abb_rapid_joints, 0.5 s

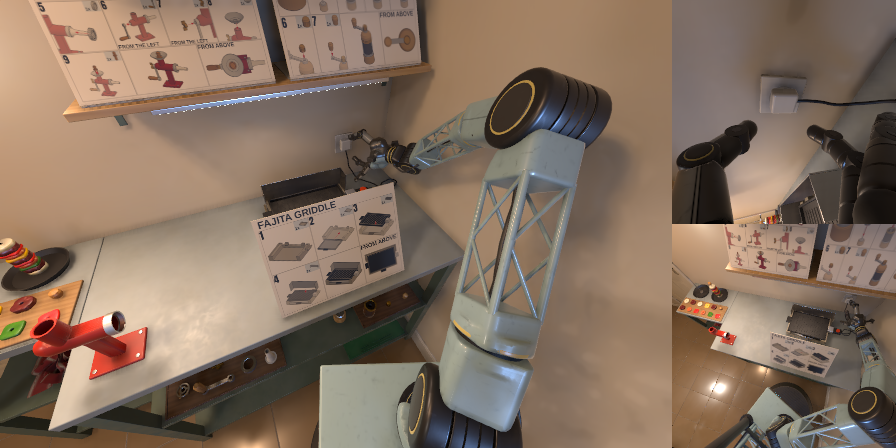R joints 24 41 23 97 104 41 36, 949 98 187, 71 66 -25, -16 -20 -97, 68, tips 0 -49 178, 30 120 161, 0 42 178, -30 125 157. Torso joints 411. Base. Camera 21 201 703, 69 -2 -72, -3 -100 0
MoveAbsJ [23.5,40.6,23.2,97.1,103.8,40.8,36.3], vmax, fine, tool0;
g_MoveTo 67.7;
Set_thumb [0.0,-49.1,177.7];
Set_index [30.3,120.1,161.1];
Set_middle [0.0,41.9,177.8];
Set_ring [-30.3,124.6,156.9];
Set_torso [410.7];
Set_base [0.0,0.0,0.0];

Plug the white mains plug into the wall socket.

MoveAbsJ [23.7,26.6,18.6,101.7,81.6,38.4,56.3], vmax, fine, tool0;
g_MoveTo 62.5;
Set_thumb [0.0,-44.1,175.4];
Set_index [30.3,121.9,159.1];
Set_middle [0.0,41.7,177.7];
Set_ring [-30.3,124.8,156.5];
Set_base [-0.4,0.0,0.0];
